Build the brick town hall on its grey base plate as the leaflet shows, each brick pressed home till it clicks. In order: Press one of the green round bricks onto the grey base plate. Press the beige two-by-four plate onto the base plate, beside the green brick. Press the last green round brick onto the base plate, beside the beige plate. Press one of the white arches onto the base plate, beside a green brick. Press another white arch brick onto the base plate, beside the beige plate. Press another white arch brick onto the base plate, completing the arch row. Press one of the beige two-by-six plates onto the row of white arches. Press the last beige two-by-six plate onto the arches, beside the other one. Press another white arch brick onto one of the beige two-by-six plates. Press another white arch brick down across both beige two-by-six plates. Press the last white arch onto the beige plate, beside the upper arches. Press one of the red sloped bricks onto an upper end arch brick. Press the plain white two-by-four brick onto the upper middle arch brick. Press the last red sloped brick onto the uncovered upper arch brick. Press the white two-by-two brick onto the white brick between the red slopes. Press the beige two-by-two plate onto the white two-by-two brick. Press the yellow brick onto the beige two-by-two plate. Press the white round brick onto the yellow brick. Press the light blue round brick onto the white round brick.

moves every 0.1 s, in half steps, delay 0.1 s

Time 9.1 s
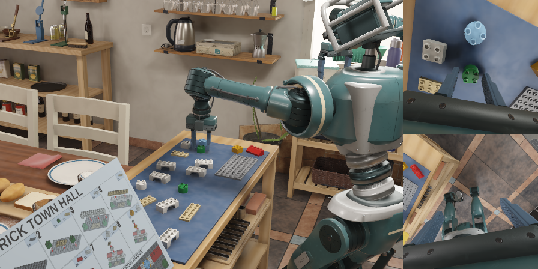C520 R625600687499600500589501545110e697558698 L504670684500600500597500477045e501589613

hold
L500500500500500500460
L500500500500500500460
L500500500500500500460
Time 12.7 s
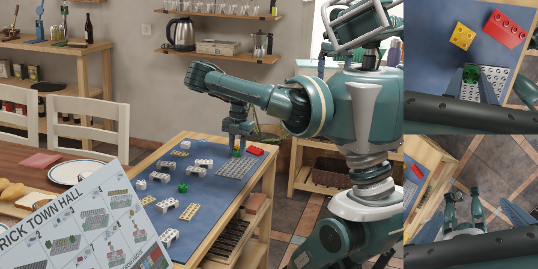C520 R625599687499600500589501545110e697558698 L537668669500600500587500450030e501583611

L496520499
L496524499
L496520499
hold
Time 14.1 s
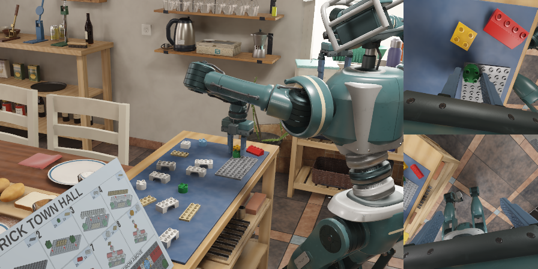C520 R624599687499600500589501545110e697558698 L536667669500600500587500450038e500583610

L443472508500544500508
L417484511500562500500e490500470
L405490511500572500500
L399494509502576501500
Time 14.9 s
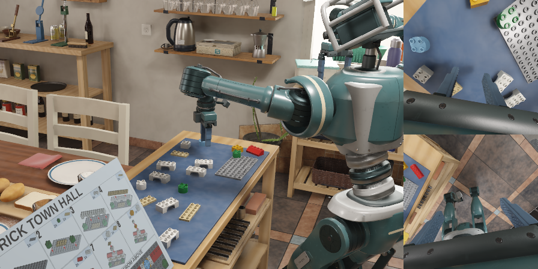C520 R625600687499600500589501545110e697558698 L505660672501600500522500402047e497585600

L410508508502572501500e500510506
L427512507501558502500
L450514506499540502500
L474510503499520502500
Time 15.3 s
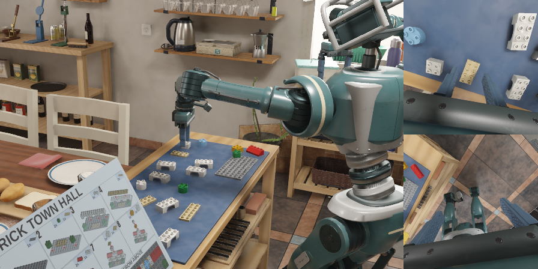C520 R624599687499600500589501545110e697558698 L487661674500600500473500404047e497587602

hold
hold
L500498500500500500500
hold
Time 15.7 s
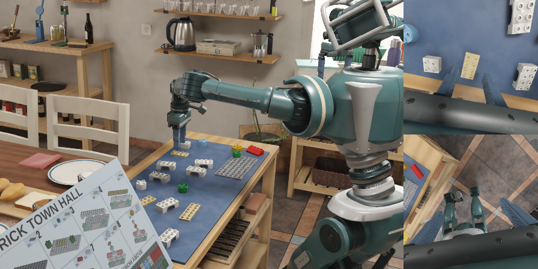C520 R625600687499600500589501545110e697558698 L483662674500600500464500407047e497589603

hold
L501516502
L501534504
L501542502500502500500
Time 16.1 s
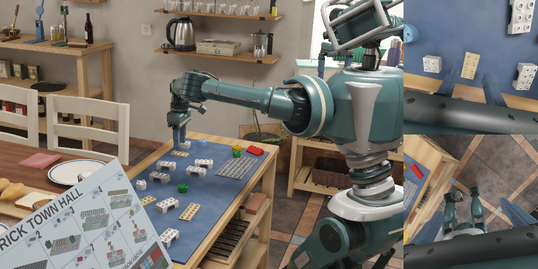C520 R625599687499600500589501545110e697558698 L483663675500600500464500407047e497589603

L500540500500502500497
L500528500
L500514500500500500460
L500504500500500500460
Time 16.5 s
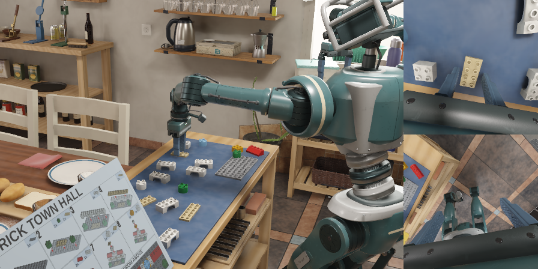C520 R625600687499600500589501545110e697558698 L483671675500600500463500407044e498592605

L500502500500500500465
hold
L500498500
L500480500
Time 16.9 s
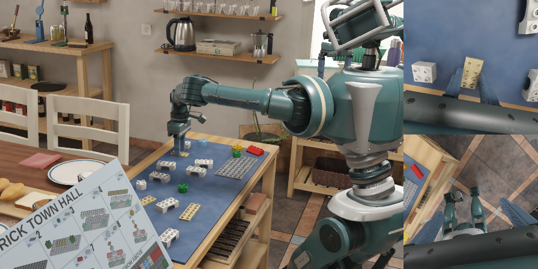C520 R625599687499600500589501545110e697558698 L483672675500600500463500407030e498593605

L505460497500496500500
L525460487500474500500
L549470475500452500500
L570484463500432500500e494476458
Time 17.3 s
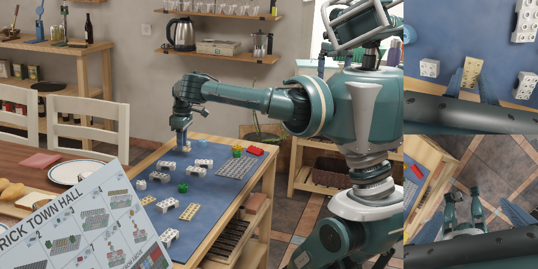C520 R625600687499600500589501545110e697558698 L487665673500600500475500403030e497590603

L580490457501422498500
L585494455501418498500
L587496453499416498500
L587498453498416499500
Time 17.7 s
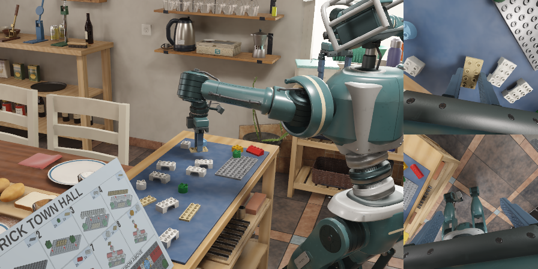C520 R625600687499600500589501545110e697558698 L503663664500600501529501404030e496586593

L585500455498416499500e499492481
L582504456499418498500e499500483
L577510459501422498500e498514487
L562518467500438500500e497520495
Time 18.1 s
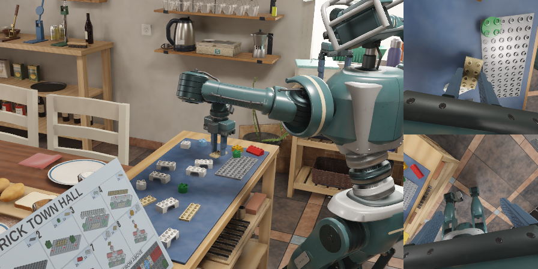C520 R625600687499600500589501545110e697558698 L521664655500600500577500437030e495585588

L542524477498458499500e498514501
L522518488499478498500e499508502
hold
hold
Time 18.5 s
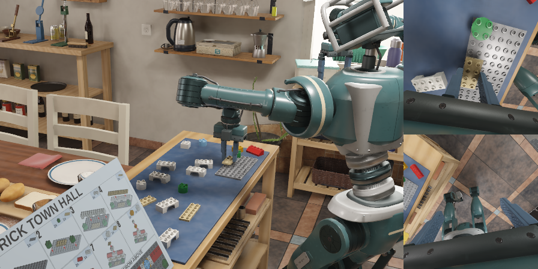C520 R625600687499600500589501545110e697558698 L528667651500600500591500459030e495589588

hold
L498506501
L498512501
L498512499
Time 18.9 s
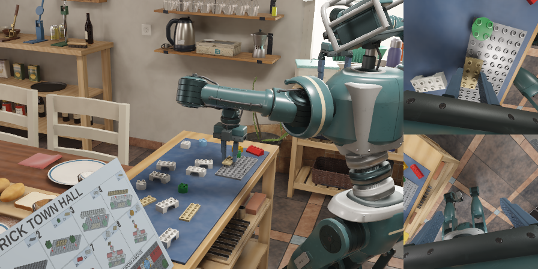C520 R625599687499600500589501545110e697558698 L528668651500600500591500459030e495589588

L498508499
L499504498
L499502496
L503502497
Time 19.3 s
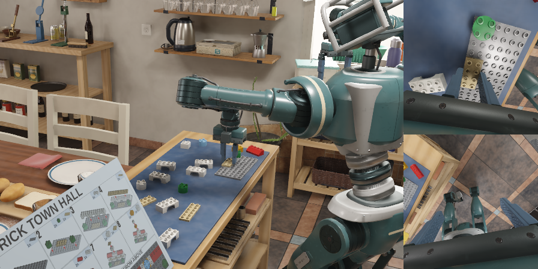C520 R625600687499600500589501545110e697558698 L528670651500600500591500459030e495589588

L504502499
L505502504
L502502507500500500500
L496502505
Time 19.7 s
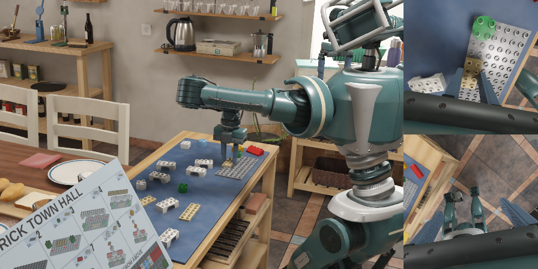C520 R625599687499600500589501545110e697558698 L528670651500600500591500459030e495589588

L493502502
L494502498
L499504498
L501508498
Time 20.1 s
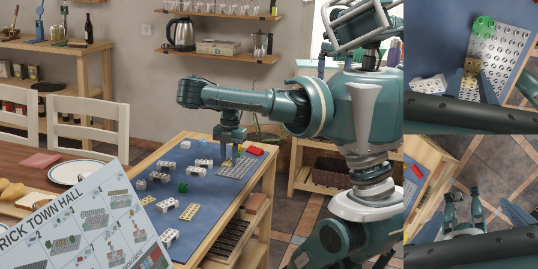C520 R625600687499600500589501545110e697558698 L528670651500600500591500459030e495589588

L501512498
L499516498
L499522498
L499526498
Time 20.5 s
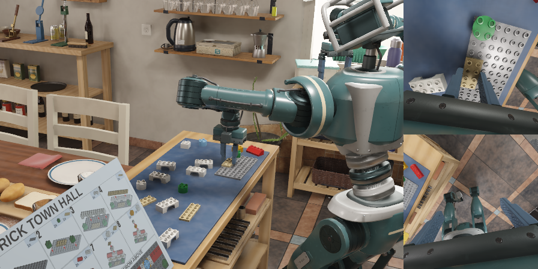C520 R625599686499600500589501545110e697558698 L528670651500600501591501459030e495590588

L497528495
L497528495
hold
L497530495
hold
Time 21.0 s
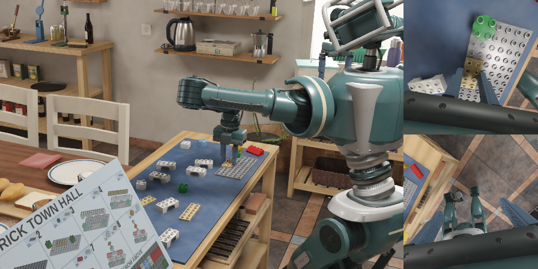C520 R625600686499600500589501545110e697558698 L528671651500600501591501459030e495590588

hold
L501514498
L501502498498500499510
L502500499498500499508
hold
L502498501
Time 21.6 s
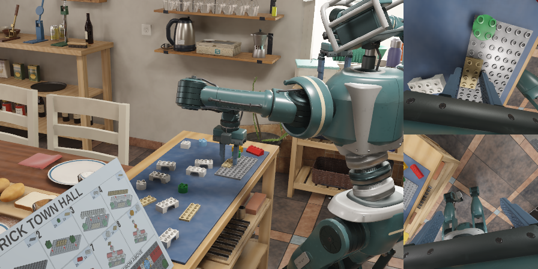C520 R624600687499600500589501545110e697558698 L528671651500600500591500459039e495590588

L500496500
L499486502
L495474496500500500503
L479468473e499492454
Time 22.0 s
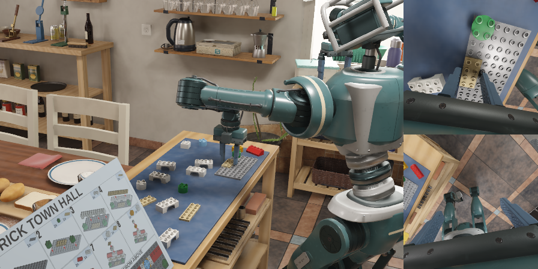C520 R624599687499600500589501545110e697558698 L528669651500600500591500459038e495590588

L460472446500500500505e500502416
L440478423
L429484410500502500500
L425488402
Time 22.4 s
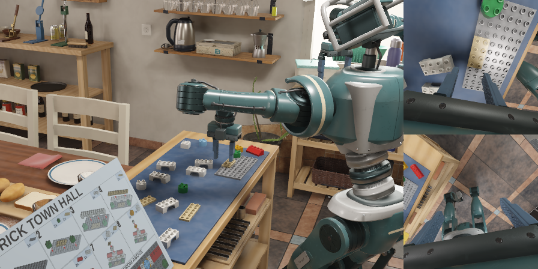C520 R625599687499600500589501545110e697558698 L520663641500600500591500459046e495591572

L425490402
L423494402
L423494403e559554401
L425498404499502502500e562554419
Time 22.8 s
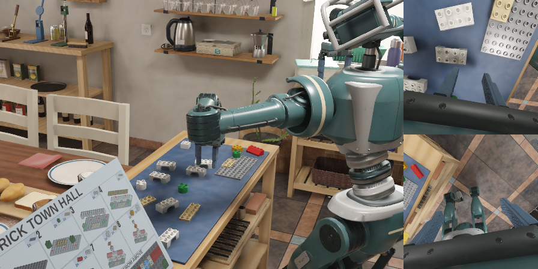C520 R625600687499600500589501545110e697558698 L505661621500600501591500459046e504601545

L429502410
L444506429
L461510450498500501500
L478508475
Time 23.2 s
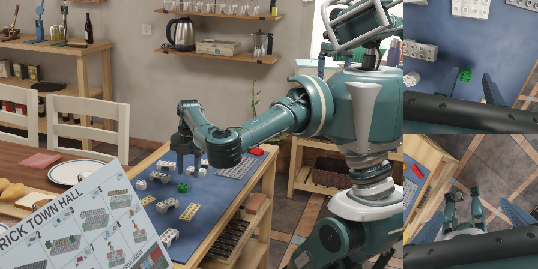C520 R625599686499600500589501545110e697558698 L491661603500600501591500458046e516610531

hold
hold
hold
L498514499
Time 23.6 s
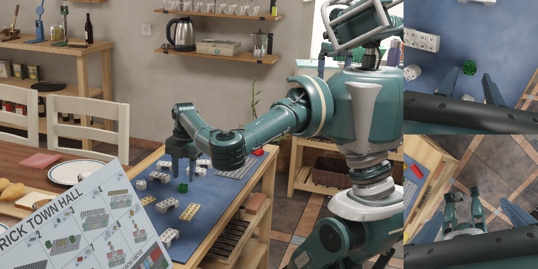C520 R625600687499600500589501545110e697558698 L489662599500600501591500458046e518610529

L496530499e499504502
L496538499e499504502
L500534500e499502502
L500524500
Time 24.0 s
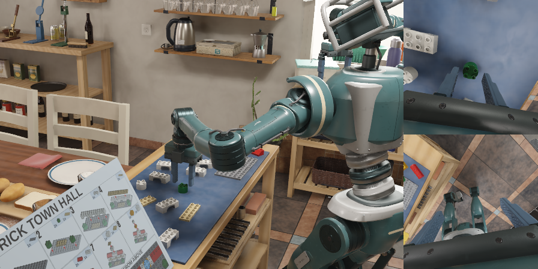C520 R625600687499600500589501545110e697558698 L488667599500600500591500458046e517611530

L500514500500500500460
L500506500500500500460
L500502500500500500460
L500500500500500500463
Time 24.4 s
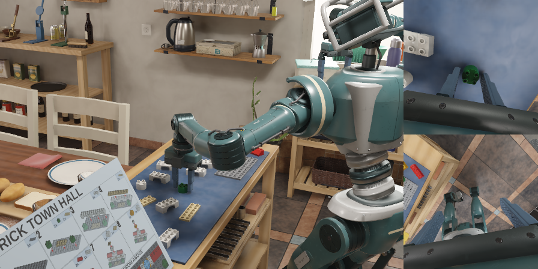C520 R625599687499600500589501545110e697558698 L488671599500600500591500458037e517610530

hold
hold
L500496500
L500478500
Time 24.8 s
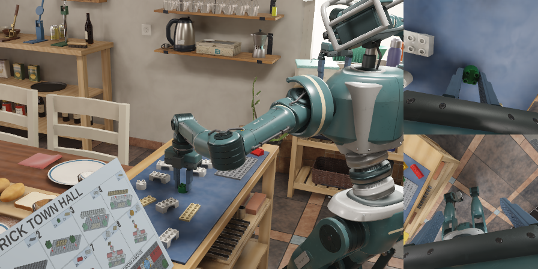C520 R625600687499600500589501545110e697558698 L488671599500600500591500458030e517610530

L505462506
L529460530
L557470561e467488532
L581482585500498500500e450476556
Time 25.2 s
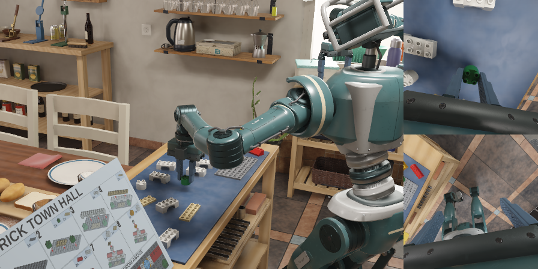C520 R625599686499600500589501545110e697558698 L492664603500600500591500458030e516609530

L594492597e438458575
L598500598501498498500
L594510595501498498500
L575520577501498498500
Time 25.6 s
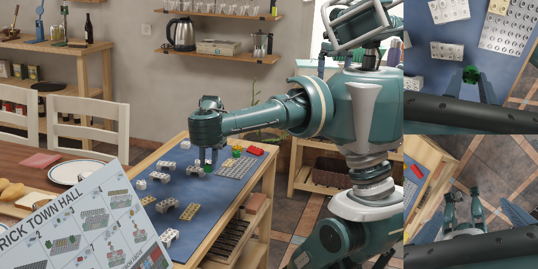C520 R625599687499600500589501545110e697558698 L511663623499600500591501459030e504601546

L551524553
L525516526
hold
hold
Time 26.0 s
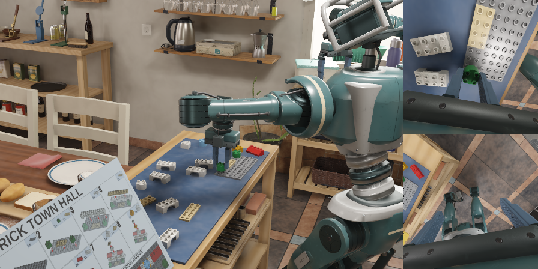C520 R625600687499600500589501545110e697558698 L520666633499600500591500459030e497595563

hold
hold
L498504501
L495508503
L495510503
